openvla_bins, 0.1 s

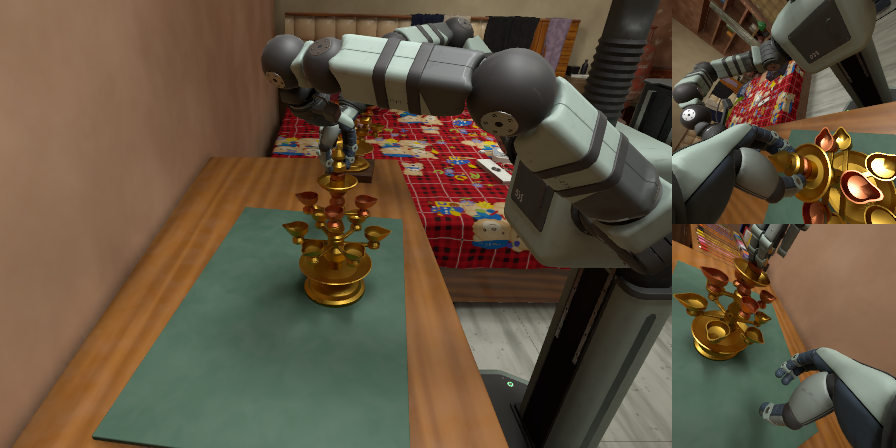R 7 -140 925, 7 92 39, -83 27 -49, 35, tips 13 16 104, 20 63 105, 5 63 105, -8 34 55. L 1 -103 722, -2 86 51, -65 37 -66, 22, tips 13 -21 104, 21 -57 106, 6 -54 107, -8 -36 47. Base. Camera 547, 2 -87 -50

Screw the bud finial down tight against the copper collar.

128 128 128 128 128 128 111 128 128 128 128 128 128 128 128 128 128 128 128 128 128 128 129 97 110 75 128 129 128 128 127 128 128 127 128 128 128 128 128 128 128
